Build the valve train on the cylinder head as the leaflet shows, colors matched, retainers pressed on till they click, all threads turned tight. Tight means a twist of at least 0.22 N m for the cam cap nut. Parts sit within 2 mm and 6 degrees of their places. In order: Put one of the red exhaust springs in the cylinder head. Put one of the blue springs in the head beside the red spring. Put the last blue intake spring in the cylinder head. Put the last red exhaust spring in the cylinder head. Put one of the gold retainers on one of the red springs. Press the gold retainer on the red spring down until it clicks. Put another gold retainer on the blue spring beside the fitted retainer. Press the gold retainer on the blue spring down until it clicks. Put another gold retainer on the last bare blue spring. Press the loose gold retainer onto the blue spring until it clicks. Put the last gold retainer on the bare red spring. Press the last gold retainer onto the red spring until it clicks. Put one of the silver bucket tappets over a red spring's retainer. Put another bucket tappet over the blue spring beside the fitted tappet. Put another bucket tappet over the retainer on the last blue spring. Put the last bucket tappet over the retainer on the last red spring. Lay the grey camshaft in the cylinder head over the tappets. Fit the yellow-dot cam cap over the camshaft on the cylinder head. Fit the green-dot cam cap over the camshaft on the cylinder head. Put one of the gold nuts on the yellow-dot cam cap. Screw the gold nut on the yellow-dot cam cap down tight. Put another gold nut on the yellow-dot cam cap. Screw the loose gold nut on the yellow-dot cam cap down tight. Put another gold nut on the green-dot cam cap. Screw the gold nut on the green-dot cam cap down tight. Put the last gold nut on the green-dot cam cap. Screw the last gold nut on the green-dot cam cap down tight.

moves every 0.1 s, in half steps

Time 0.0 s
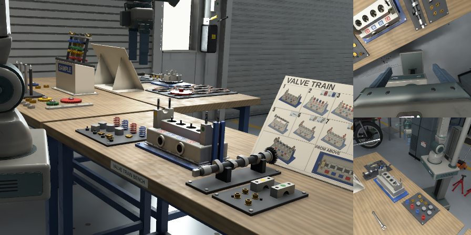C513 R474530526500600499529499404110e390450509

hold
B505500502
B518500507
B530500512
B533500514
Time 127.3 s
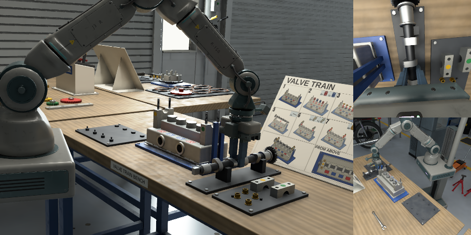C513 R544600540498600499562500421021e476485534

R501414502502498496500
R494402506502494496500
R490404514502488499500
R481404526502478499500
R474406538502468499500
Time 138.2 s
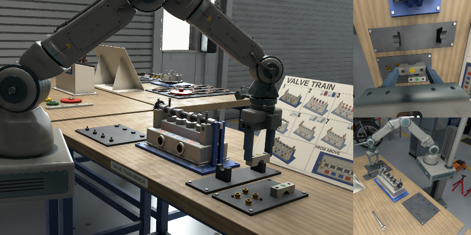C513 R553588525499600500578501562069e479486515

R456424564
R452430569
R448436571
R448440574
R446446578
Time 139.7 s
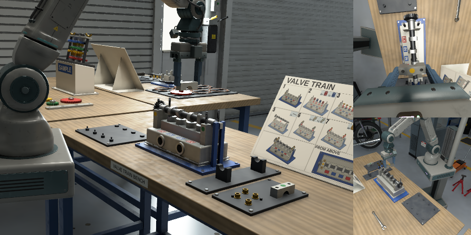C513 R507552592500600499578501562069e446463536

R439496589
R439508587e489506543
R442520583
R452532566
R468540547
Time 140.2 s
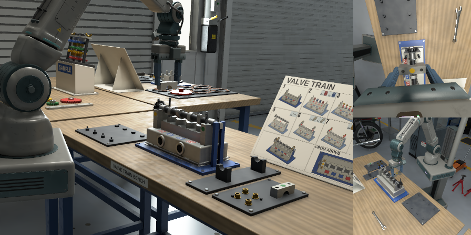C513 R493557613500600499578501562069e443465547

R485540524500502500500
R495532510
R498516501
R499504498
hold
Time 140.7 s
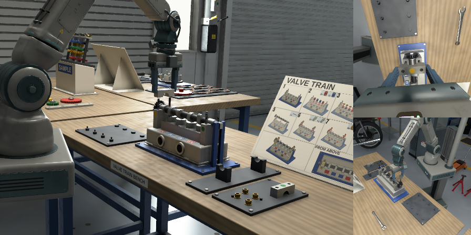C513 R491563615500600499579501561069e445467550

hold
R502500499
R500504500
R500510500
R500514500
hold
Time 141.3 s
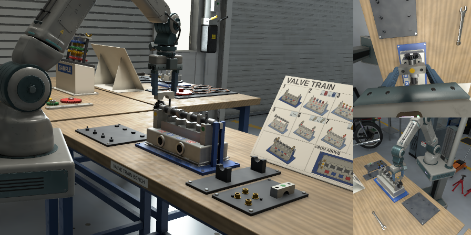C513 R491565615500600499579501561069e445467551

hold
hold
R500510500
R500520500
R501530502
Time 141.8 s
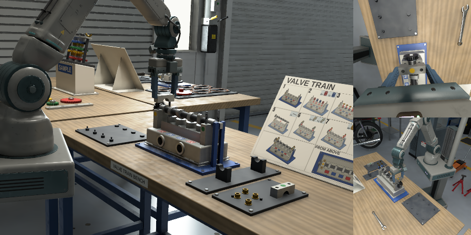C513 R491568615500600499579501561069e446468551

R500532500
R500526500
R500518500
R500510500
hold
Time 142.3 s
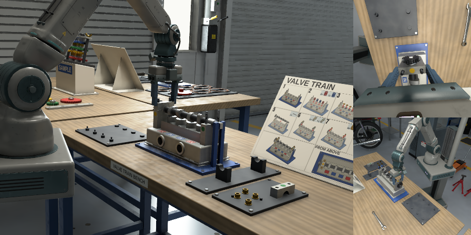C513 R491574616500600499579501561069e448470553

hold
R500500500500500500511
hold
hold
hold
R500496500
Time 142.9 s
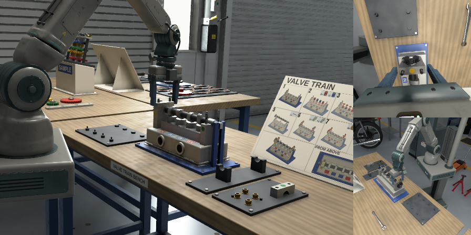C513 R491574616500600499579501561080e448470553

R500480500
R501462497
R501450494
R505448492
R516452480
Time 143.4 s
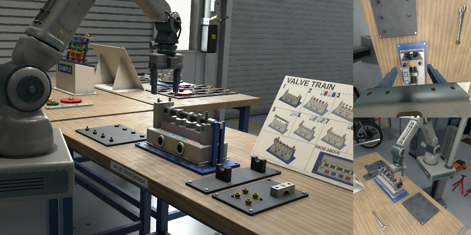C513 R492563614500600499579501561080e445467550

R530458462500500500504
R545468440
R555482427
R561496420
R561506418
